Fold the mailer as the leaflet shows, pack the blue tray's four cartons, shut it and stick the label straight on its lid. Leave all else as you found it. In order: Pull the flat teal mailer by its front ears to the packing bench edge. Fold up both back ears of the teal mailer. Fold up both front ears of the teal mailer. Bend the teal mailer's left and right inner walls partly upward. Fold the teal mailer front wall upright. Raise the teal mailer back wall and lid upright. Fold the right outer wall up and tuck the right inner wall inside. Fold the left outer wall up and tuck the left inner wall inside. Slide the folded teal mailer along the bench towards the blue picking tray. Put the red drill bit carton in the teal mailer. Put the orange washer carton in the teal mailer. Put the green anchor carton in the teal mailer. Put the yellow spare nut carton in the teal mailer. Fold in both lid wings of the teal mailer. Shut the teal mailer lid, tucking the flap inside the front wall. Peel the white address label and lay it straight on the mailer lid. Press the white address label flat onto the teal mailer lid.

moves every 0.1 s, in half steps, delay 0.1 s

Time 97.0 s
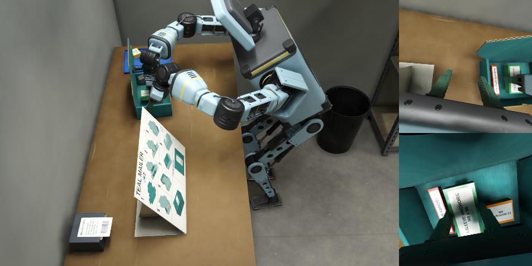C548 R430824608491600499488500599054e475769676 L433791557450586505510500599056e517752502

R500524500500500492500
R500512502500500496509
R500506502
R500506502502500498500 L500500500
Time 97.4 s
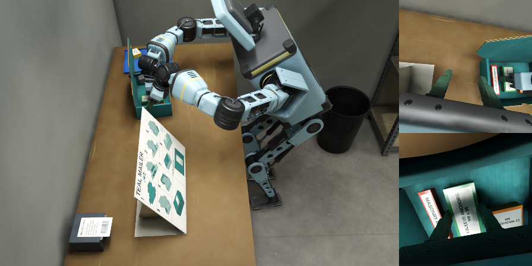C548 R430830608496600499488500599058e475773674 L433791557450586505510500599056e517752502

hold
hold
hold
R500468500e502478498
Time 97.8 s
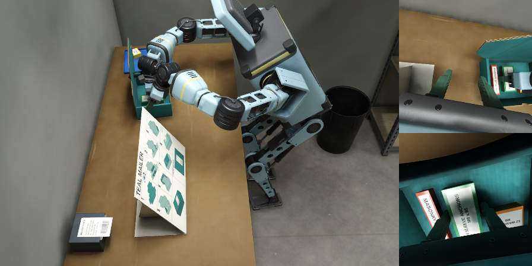C548 R430831608497600500488500599063e475773673 L433791557450586505510500599056e517752502

R500432500e506458500
R500400502
R504390512
R507404548
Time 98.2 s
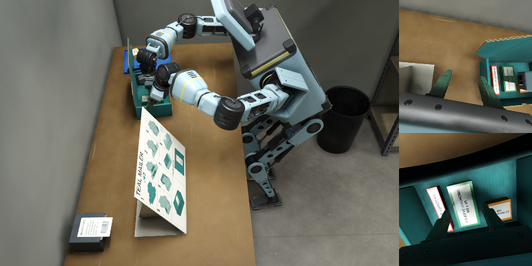C548 R430818609496600500488500599063e476766673 L433791557450586505510500599056e517752502

R510434586500500500495
R513470612
R517490622
R519498627
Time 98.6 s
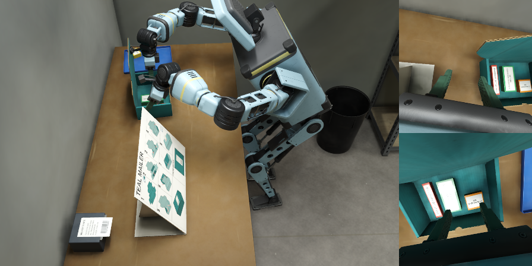C548 R432803624496600500487500599058e477759689 L433791557450586505510500599056e517752502

R515500626500502500500e531502617
R507502626502514502500e537498605
R497502628504528506500
R485502626506544510500
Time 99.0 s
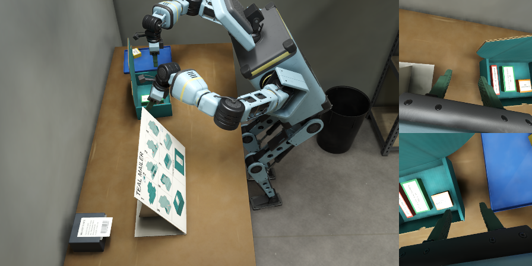C548 R434803652495600500492500600058e483759714 L433791557450586505510500599056e517752502

R475504625508558512500
R467506625510564514500
R461510621510564514500e527500539
R439520607510564516500
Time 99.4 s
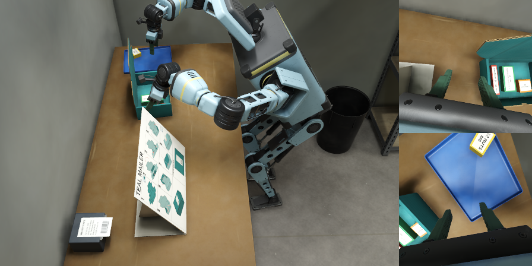C548 R429804679488599508531496595058e491761729 L433791557450586505510500599056e517752502

R418530588510564516500
R404540568510564514500
R401542554510562514500
R415536540508550514500
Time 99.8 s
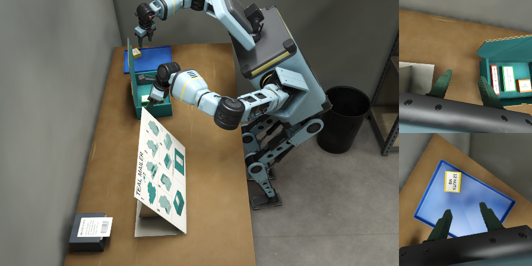C548 R416808697484597520567496574058e489763726 L434791557450586505510500599056e517752502

R437526528506536512500
R466514515504520506500
R486506504
hold
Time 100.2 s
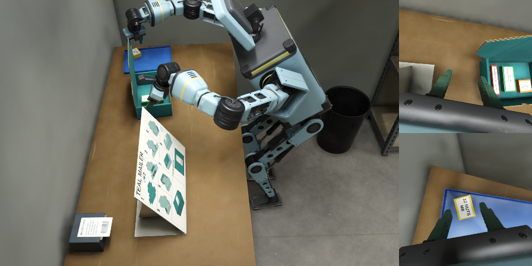C548 R399815706485594530589500546058e481766714 L433791557450586505510500599056e517752502

R500500498
hold
hold
R498520496496494498500
